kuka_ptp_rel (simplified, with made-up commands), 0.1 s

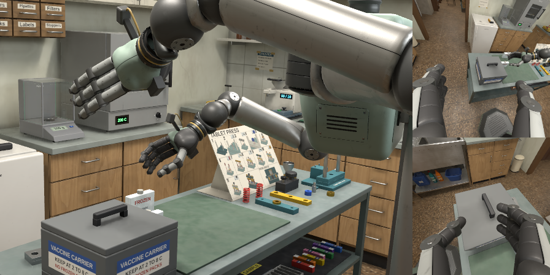R joints 24 27 -19 107 -69 -24 137, 571 -44 306, 40 71 -59, 89 -46 5, 58, tips 0 -38 145, 23 37 147, 0 38 147, -23 37 147. L joints 91 130 -68 142 -43 28 -166, 380 381 567, 73 -45 -52, -44 -89 14, 126, tips 0 76 145, 23 -74 147, 0 -74 147, -23 -74 147. Torso joints 919. Base. Camera -145 1106 678, 43 -88 -20, -89 -45 5

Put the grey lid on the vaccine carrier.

END
